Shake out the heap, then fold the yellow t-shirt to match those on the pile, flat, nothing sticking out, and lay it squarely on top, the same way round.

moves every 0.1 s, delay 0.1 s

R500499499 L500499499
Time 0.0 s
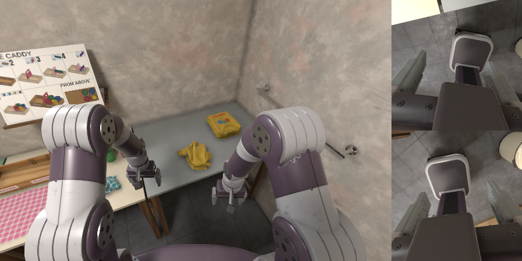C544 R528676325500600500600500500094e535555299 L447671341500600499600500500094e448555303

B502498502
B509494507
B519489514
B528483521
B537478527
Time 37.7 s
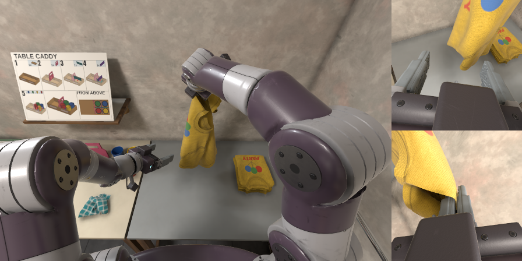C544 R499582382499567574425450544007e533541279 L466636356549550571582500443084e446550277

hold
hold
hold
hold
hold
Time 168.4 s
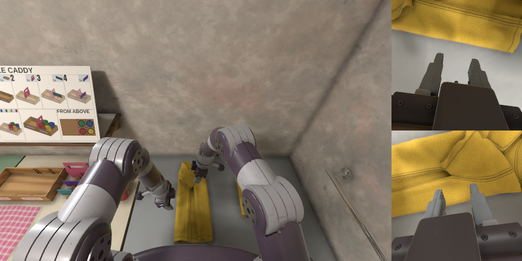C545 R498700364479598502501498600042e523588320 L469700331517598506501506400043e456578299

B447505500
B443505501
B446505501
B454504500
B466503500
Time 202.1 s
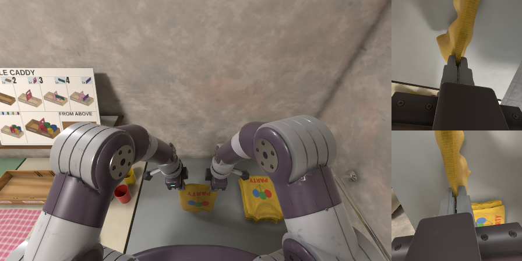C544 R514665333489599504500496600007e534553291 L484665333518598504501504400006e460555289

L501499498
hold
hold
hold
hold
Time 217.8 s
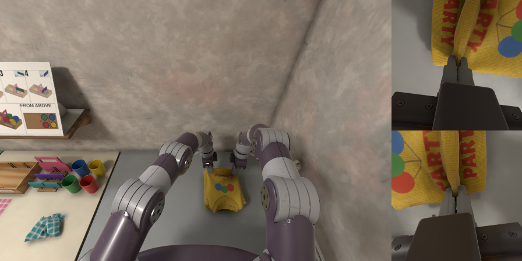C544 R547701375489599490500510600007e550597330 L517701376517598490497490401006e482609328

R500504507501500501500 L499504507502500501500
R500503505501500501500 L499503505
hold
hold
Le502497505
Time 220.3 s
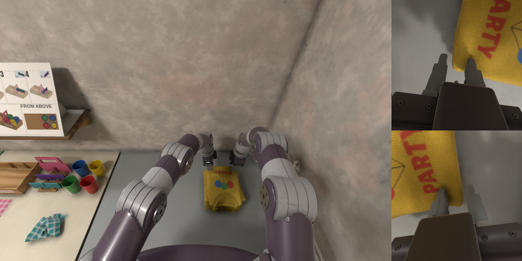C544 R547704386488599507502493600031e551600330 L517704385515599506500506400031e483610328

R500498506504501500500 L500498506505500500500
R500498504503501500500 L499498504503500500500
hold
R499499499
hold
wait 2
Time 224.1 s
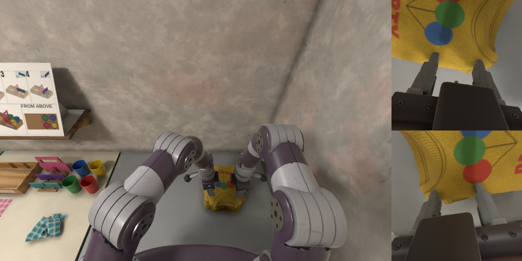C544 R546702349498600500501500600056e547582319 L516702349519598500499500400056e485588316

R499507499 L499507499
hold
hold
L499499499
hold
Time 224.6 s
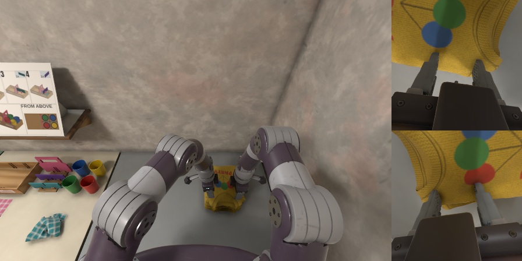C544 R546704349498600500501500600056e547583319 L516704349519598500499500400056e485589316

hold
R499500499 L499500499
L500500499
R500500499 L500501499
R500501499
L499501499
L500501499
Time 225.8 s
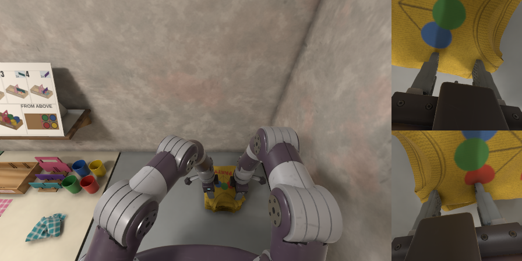C544 R546705349498600500501500600056e547584320 L517705349519598500499500400056e486590317

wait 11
R499496499 L499495499
R499491499 L499490499
R500486500 L498485500
R500482500 L498482500
R500481500 L497480500
R500481501499500499500 L496480500500500501500
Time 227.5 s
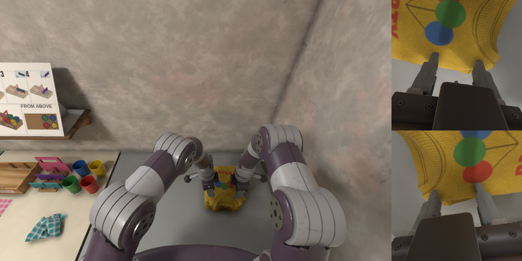C544 R547699349498600500501500600056e547579317 L516699349519598500500500400056e484585315

R500481502499500498500 L494481501500500502500
R501481502 L493482502500500502500
R501485502500500499500 L493485502
R501489501500500499500 L494489501500500501500
R500494501 L496494501
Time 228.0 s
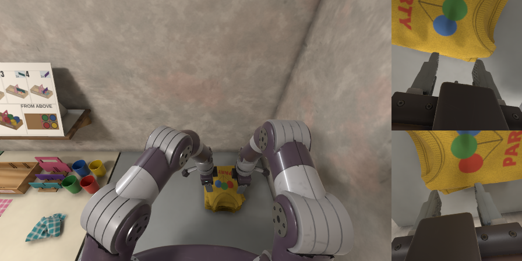C544 R547690350501600500501500600056e546573314 L513690351517599500500500400056e482578313

R499497500500500499500
hold
hold
R504505497500500499494 L494495498500500501500
R510512495500500498500 L488490497500500501503
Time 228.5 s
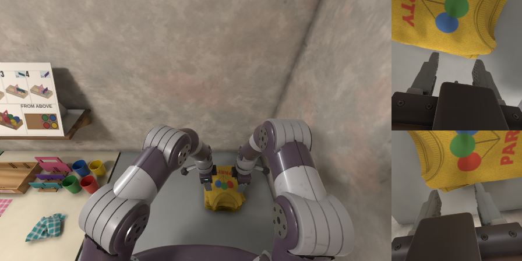C544 R547689351502600500501500600056e546573314 L513689351516599500500500400056e481578313

R516518493500500496493 L480486495500501502500
R519521492501500495500 L474483494500501502500
R521520491501500496493 L470482492500500503500
R521517492500500497500 L469483490500500503504
R517516494500500497493 L468484489500500503500
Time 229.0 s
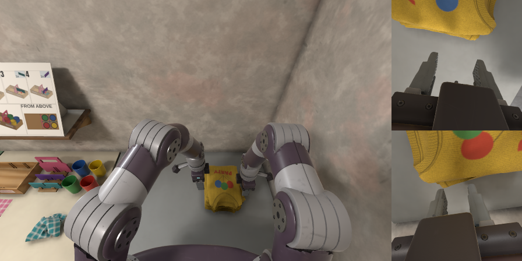C544 R557699347508600500501500600036e551580317 L501681348512599500499500400063e474569309

R512516496 L467486489500500503500
R506517496501500499493 L466488489500500503500
R503517497 L467489490499500503503
R501515498500500499497 L473491491499500503500
R500510499 L481494493
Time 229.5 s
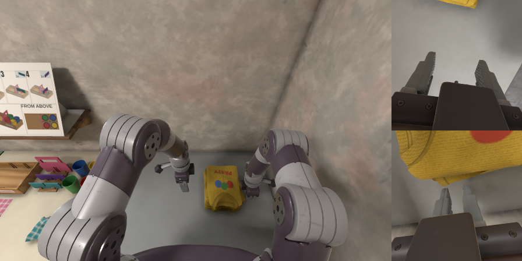C544 R562709346510600500501500600019e553588320 L484675344508600500499500400066e465561303

R500505499 L489497496
L496499498500500501500
hold
hold
R496499499
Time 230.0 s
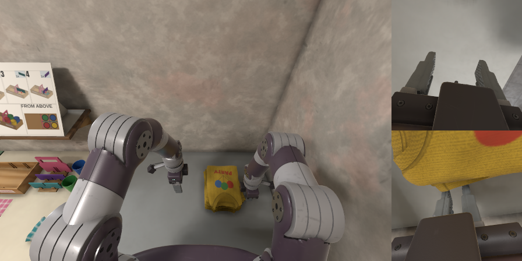C544 R562711346510599500501500600019e553589320 L481674342507600500499500400066e464561303

R493499499
R492498499
R492497500
R493496500
R493496499
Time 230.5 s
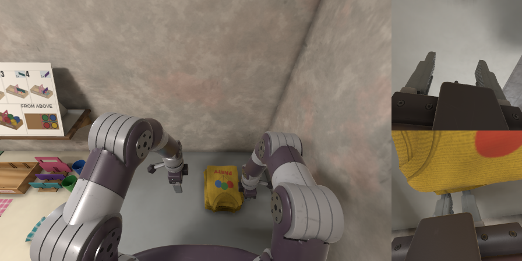C544 R559711346511599500501500600019e551589320 L481674342507600500499500400066e464561303

R494495499
R494495499
R494495499
R494495499
R495496499
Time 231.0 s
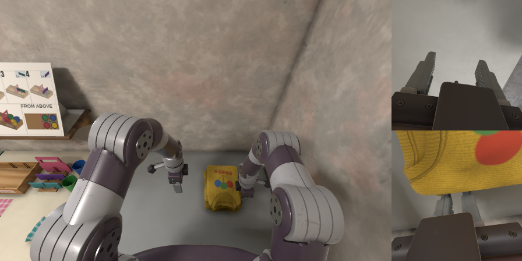C544 R556708346510599500501500600019e548587319 L481674342507600500499500400066e464561303

R497497499
R498498499
hold
hold
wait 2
R505499499
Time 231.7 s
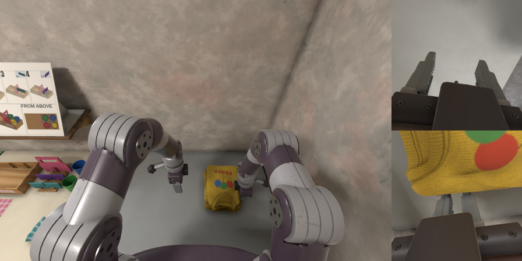C544 R555708346510599500501500600019e548586319 L481674342507600500499500400066e464561303

R509498499501500500503
R508493499
R504488500
R501482501
R499478502500500500509
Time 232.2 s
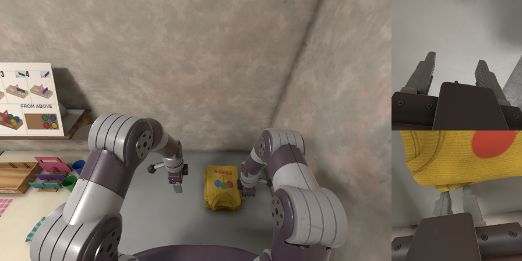C544 R558704346510599501501499600022e550582318 L481674342507600500499500400066e464561303

R494480504500500501500
R489484504500500502507
R484487505500500502500
R481488504500500502512
R483487505500500503500
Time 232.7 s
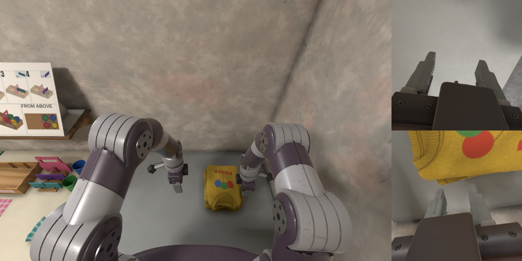C544 R552695348508600501501499600050e547576316 L481674342507600500499500400066e464561303

R487486505500500504507
R492486503500500504500
R495489502500500504500
R497493501
hold
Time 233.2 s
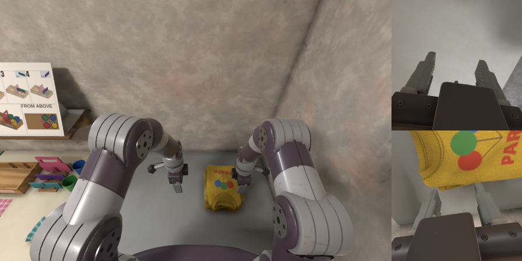C544 R547689351502600501501499600057e546573314 L481674342507600500499500400066e464561303

hold
hold
R497493495500500500504 L492497496500500500503
R493486490500500500513 L484494492500500500510
R487479484 L474491487
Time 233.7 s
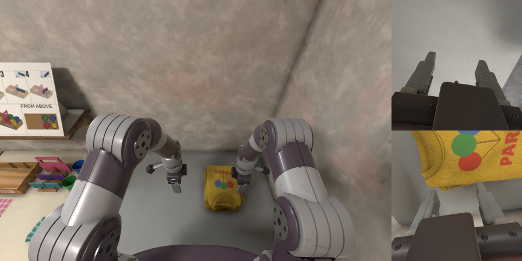C544 R546687349501600501501499600070e545570311 L477673341507600500499500400076e462559301

R483474479499500500507e491481476 L468490484500500501505
R482473476 L467489482500500502500
R481474475499500500505 L468490482500500502504
R481476475 L469490482500500502500
R481477475499500501505 L470491482500500503504
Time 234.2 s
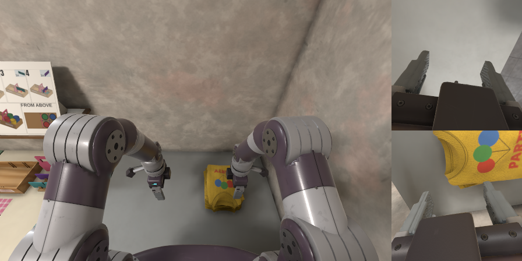C544 R537673338502600500501500600082e541558298 L461667333505600500499500400085e454553293

R481478474 L471491481
R480479472499500501505 L471492480500500503503
R479480471 L472492480
R480481472 L474493481499500503500
R484486476e497487481 L479494484e497497491
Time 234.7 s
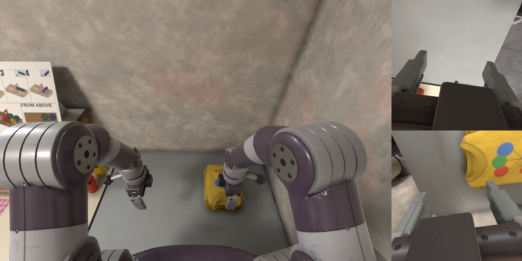C544 R528663325501600500501500600092e538551286 L448663325502600501499501400092e449549285

R488490482 L485496489500500502500
R493495491500500501500 L493498494
hold
hold
hold
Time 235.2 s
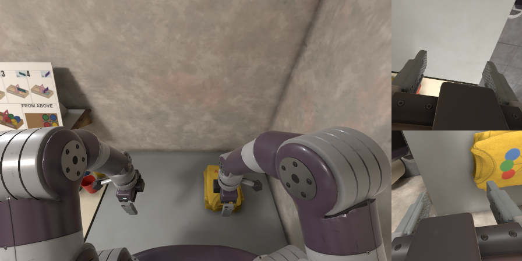C544 R523660319500600500501500600092e538548279 L443663321500600500499500400092e448548281

hold
hold
hold
L501499500
hold
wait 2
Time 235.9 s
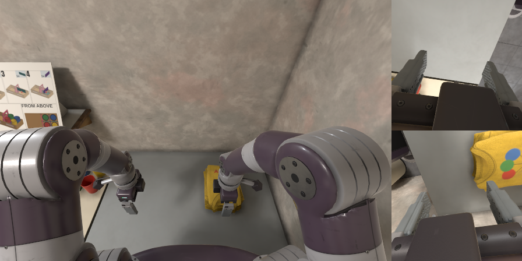C544 R523660319500600500501500600092e537548279 L443663321500600500499500400092e448548281

hold
hold
hold
hold
hold
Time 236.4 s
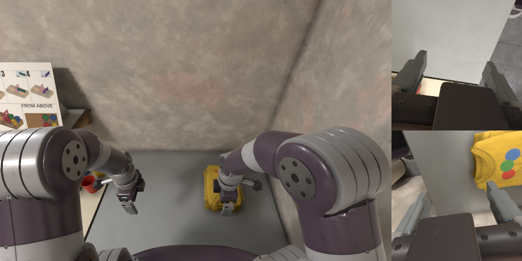C544 R523660319500600500501500600092e538548279 L443663321500600500499500400092e448548281

done
